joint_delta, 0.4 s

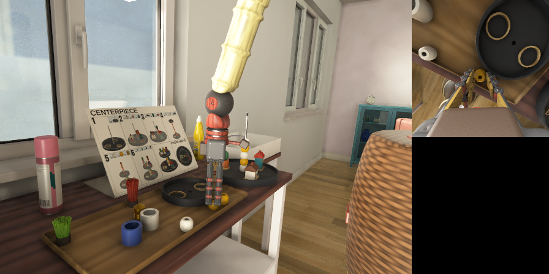R joints 0 33 35 93 -2 17 -27, 550 -3 47, 1 -1 -100, 49 -87 2, 30. Torso joints 328. Base. Camera 197 611 361, 53 -83 -19, -84 -54 4

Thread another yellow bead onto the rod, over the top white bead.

R501500496498520515523499 B500500500
